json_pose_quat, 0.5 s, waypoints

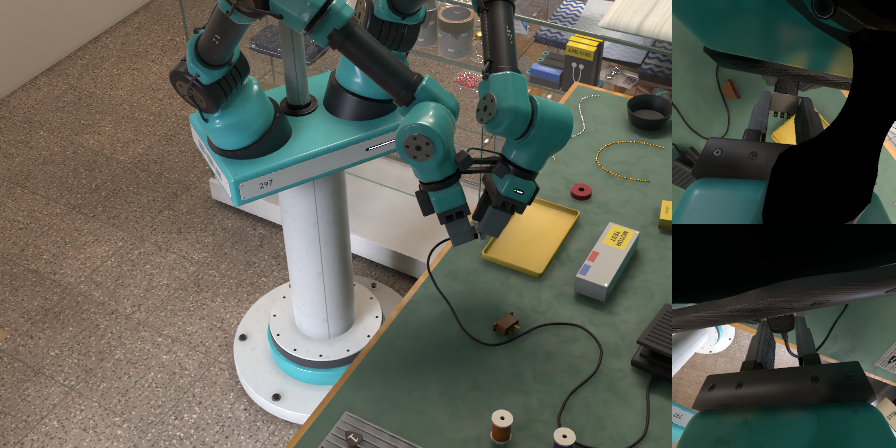R 687 -4 110, 30 18 -94, 91 -34 22, 27. L 701 42 122, 2 -50 -87, -92 33 -21, 32. Camera 1705 -646 1183, -70 29 -66, 43 90 -6
{"right": {"position": [0.687, -0.004, 0.110], "rotation": [0.012, 0.799, 0.575, 0.177], "gripper": 0.027}, "left": {"position": [0.701, 0.042, 0.122], "rotation": [0.135, 0.535, -0.804, 0.221], "gripper": 0.032}}

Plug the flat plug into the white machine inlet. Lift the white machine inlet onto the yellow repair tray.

{"right": {"position": [0.680, -0.011, 0.121], "rotation": [0.015, 0.799, 0.576, 0.174], "gripper": 0.056}, "left": {"position": [0.700, 0.043, 0.122], "rotation": [0.135, 0.537, -0.803, 0.221], "gripper": 0.000}}
